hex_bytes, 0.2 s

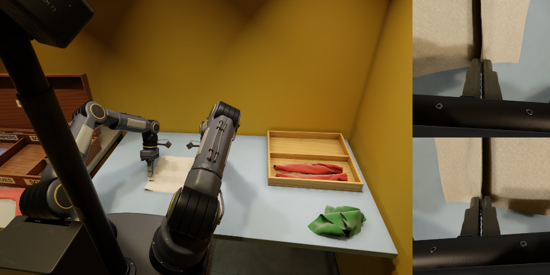R -51 825 891, -8 88 -46, 15 47 87, 2. L -320 825 938, -8 89 -46, -15 -46 -87, 2. Base. Camera 1634, -4 56 83, 100 7 0

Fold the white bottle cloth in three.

800800800800800800FFF8008008007F77F67FBFFF800800800
